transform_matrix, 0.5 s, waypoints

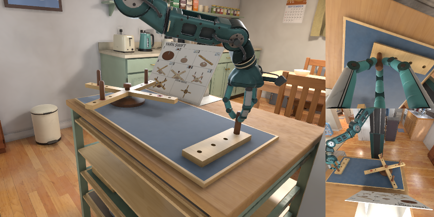R 575 -308 93, 0 0 -100, -99 17 0, 16, tips 0 -17 154, 13 7 154, -14 8 154. Base. Camera -2 -661 332, 58 74 -34, 79 -61 4
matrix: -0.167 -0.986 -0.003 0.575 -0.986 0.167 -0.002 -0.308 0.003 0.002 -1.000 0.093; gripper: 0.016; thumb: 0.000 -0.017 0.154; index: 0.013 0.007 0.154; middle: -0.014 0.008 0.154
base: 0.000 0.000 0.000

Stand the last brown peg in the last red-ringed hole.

matrix: -0.089 -0.996 -0.001 0.570 -0.996 0.089 -0.003 -0.262 0.003 0.001 -1.000 0.138; gripper: 0.017; thumb: 0.000 0.009 0.136; index: -0.019 -0.011 0.127; middle: 0.017 -0.010 0.127
